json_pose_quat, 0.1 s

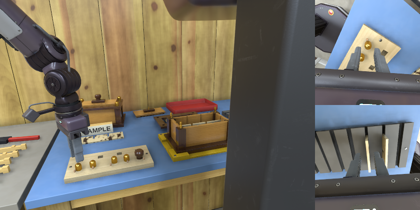R 424 -337 99, 0 0 -100, -98 -18 0, 26. L 211 373 64, 0 -1 -100, 80 61 0, 27. Base. Camera -297 173 351, 95 -6 -29, -8 -100 -4
{"right": {"position": [0.424, -0.337, 0.099], "rotation": [0.002, -0.768, 0.640, -0.001], "gripper": 0.026}, "left": {"position": [0.211, 0.373, 0.064], "rotation": [0.002, 0.444, 0.896, -0.003], "gripper": 0.027}, "base": [0.000, 0.000, 0.000]}

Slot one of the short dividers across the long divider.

{"right": {"position": [0.424, -0.337, 0.091], "rotation": [0.002, -0.771, 0.637, 0.000]}}
